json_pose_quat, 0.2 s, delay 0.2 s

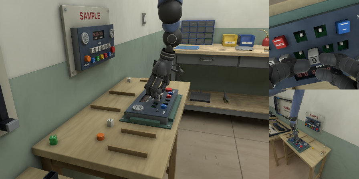R 263 -727 66, 3 -24 -97, 100 -6 5, 11, tips 0 -18 158, 15 17 160, -15 13 159. Base. Camera 1023 -329 404, -78 -53 -34, -55 83 -2
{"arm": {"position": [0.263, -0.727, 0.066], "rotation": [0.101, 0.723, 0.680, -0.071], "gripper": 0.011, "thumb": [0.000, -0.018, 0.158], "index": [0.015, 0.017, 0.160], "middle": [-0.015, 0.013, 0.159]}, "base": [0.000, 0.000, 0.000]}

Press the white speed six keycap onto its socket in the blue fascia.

{"arm": {"position": [0.263, -0.728, 0.054], "gripper": 0.000, "thumb": [0.000, -0.016, 0.157], "index": [0.015, 0.014, 0.159]}}
